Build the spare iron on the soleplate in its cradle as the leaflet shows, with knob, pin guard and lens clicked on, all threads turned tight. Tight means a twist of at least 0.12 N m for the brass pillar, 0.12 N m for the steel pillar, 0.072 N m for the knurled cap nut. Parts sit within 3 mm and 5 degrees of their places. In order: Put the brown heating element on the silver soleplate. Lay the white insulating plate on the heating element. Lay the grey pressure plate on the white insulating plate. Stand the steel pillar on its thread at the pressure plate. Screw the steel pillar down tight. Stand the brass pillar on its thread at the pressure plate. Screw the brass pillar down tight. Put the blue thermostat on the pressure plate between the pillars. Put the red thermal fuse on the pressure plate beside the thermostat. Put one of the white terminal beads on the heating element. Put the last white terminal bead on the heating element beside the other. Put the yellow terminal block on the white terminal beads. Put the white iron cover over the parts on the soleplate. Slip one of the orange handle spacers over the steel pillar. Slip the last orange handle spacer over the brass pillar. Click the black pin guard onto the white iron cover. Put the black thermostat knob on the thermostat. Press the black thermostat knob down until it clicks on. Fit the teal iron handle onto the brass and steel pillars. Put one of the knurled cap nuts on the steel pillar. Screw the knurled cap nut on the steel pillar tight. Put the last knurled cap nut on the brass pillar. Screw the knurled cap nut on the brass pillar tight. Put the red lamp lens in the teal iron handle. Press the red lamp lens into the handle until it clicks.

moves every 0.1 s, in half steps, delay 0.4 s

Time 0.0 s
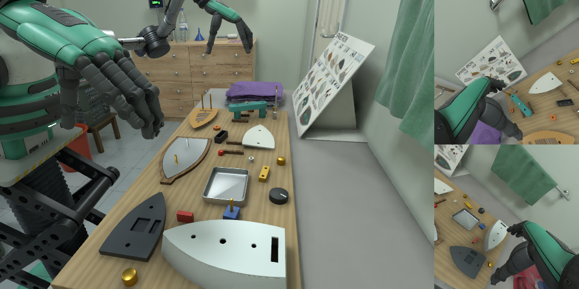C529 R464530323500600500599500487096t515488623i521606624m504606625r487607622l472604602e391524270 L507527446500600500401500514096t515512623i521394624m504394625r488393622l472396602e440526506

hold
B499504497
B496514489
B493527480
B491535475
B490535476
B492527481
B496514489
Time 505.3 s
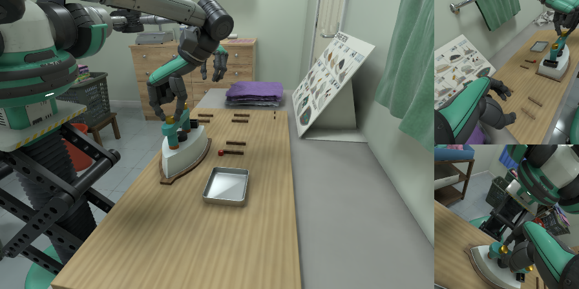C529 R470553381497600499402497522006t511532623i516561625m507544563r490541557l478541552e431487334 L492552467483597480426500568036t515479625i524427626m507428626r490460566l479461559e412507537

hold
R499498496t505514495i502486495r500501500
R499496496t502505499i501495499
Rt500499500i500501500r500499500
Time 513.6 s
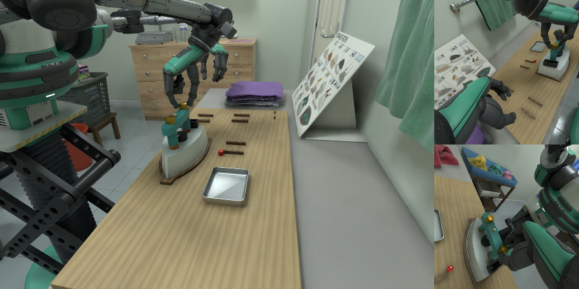C529 R475553403497600497410496457010t515530624i516565625m507544574r490540566l478540559e437492366 L492552467483597480426500568036t515479625i524427626m507428626r490460566l479461559e412508537

R500500500500532500500t502521493i503481493e505524478
R500498500500532500500m500500497r500500497l501500497
R500498498500532500500m500500497r500500497e502520473
R498500500500532500500m500500497l501500498
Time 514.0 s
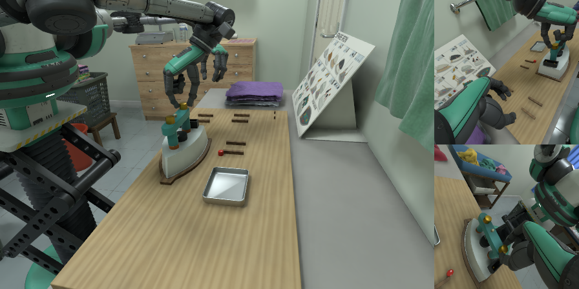C529 R475553403497600497405496469008t515531624i515563625m507544574r490540566l478540559e438493364 L492552467483597480426501568036t515479625i524427626m507428626r490460566l479461559e412508537

R498500500502532500500t506519494m500500497r500500497l500500498
R498498500502532500500m500500497l500500498
R500498500500532500500m500500497r500501497l500500498
R500498502500530500500t509520493m500500497r500501497l500501498
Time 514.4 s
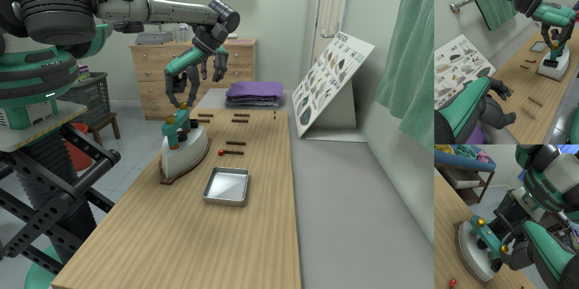C529 R475553403497600498400496492006t512532624i516562625m507544570r490540562l479540556e439497359 L492552467483597480426500568036t515479625i524427626m507428626r490460566l479461559e412508537

R500498502500518500500
Rm500501497r500501498l500501498
R500500498500502500500
hold
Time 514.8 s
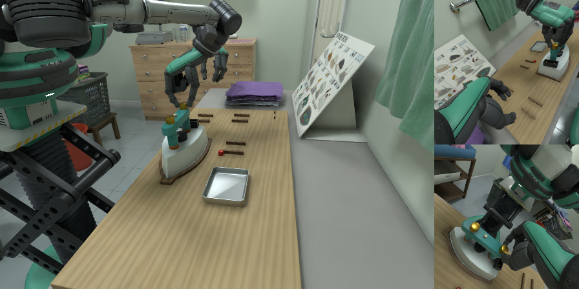C529 R475553403497600499401497516006t511532624i517562624m507544566r490540559l479540554e438498353 L492552467483597480426500568036t515479625i524427626m507428626r490460566l479461559e412508537

Rt510519493r500501499l500501499
hold
hold
R500498498t505510497i501491497
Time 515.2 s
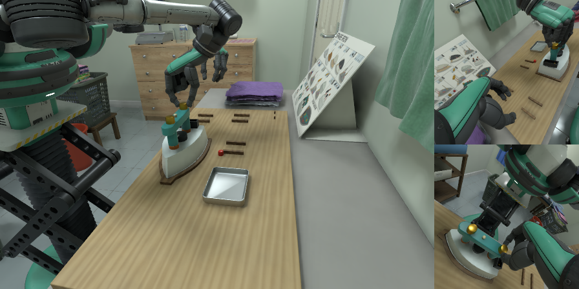C529 R475553404496600499402497521006t512533624i517562624m507545563r490541557l478541551e438498351 L492552467483597480426500568036t515479625i524427626m507428626r490460566l479461559e412508537

R500496498t499500500i500499500r500499500l500499500
Rt499499500i500501500
Rt500499500i500501500
Rt501498500i500502500
Rt501498500i500502500
Rt501497500i500503500
Rt501496500m500499502r500500502l501500501
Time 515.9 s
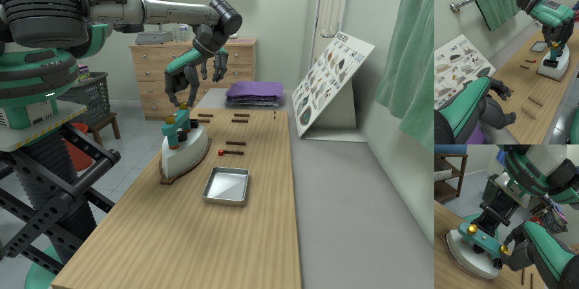C529 R475552403496600499402497521009t511530624i516564625m507545563r490541556l478541551e438498351 L492552467483597480426500568036t515479625i524427626m507428626r490460566l479461559e412508537

Rt502497500i499501500m500499506r500499503l501499503
R498496500t502498500i499501500r500499507l501498504
R498490500t502499501m499500506l501499506
R500474500i500502501m499500503l500499504
R503460497500504500500r500500502l500500502
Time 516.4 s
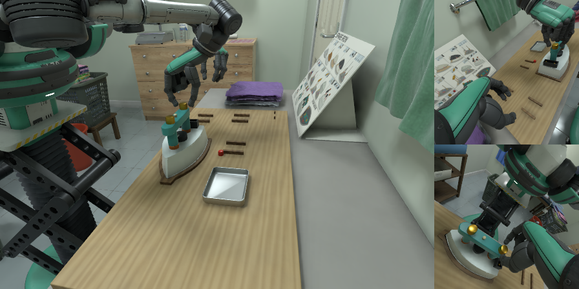C529 R475552403496600499402497522014t512527624i516567625m507545563r490541556l478541551e438498351 L492552467483597480426500568036t515479625i524427626m507428626r490460566l479461559e412508537

R517454492500516498500t501500500m500500502r500500502l500500502
R537458482502528498500m500500502
R563486471502538498500m500500502r500500502
R578524466500546500500m500500502l500500501
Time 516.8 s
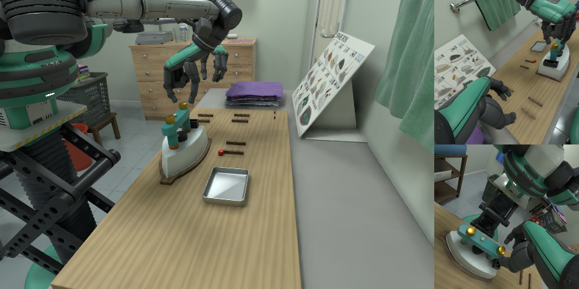C529 R475549404497600499402497522016t514525625i516569625m506544570r490540563l479539557e438497351 L492552467483597480426500568036t515479625i524427626m507428626r490460566l479461559e412508537

R573560469498552500500m500500502
R558582475498554498500m500500502
R541596481499552496500
R526598486499550496500
